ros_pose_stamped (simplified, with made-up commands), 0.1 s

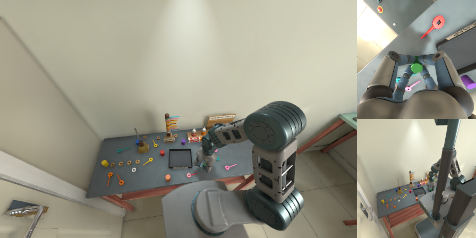R 291 -75 44, 0 0 -100, 100 3 0, 20, tips 0 -18 156, 19 0 156, 0 22 157, -21 0 156. Base. Camera 17 145 788, 66 -16 -73, -23 -97 0
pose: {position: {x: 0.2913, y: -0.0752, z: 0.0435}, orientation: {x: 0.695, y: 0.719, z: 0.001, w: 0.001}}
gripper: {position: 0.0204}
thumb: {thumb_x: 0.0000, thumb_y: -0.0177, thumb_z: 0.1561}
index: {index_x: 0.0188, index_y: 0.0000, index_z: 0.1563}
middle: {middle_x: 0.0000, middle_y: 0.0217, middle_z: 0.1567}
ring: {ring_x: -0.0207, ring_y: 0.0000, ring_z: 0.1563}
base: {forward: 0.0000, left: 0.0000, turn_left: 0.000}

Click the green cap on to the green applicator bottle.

pose: {position: {x: 0.3151, y: -0.1004, z: 0.0564}, orientation: {x: 0.672, y: 0.740, z: 0.002, w: 0.001}}
gripper: {position: 0.0056}
thumb: {thumb_x: 0.0000, thumb_y: 0.0182, thumb_z: 0.1293}
index: {index_x: -0.0296, index_y: 0.0000, index_z: 0.1108}
middle: {middle_x: 0.0000, middle_y: -0.0291, middle_z: 0.1101}
ring: {ring_x: 0.0288, ring_y: 0.0000, ring_z: 0.1099}
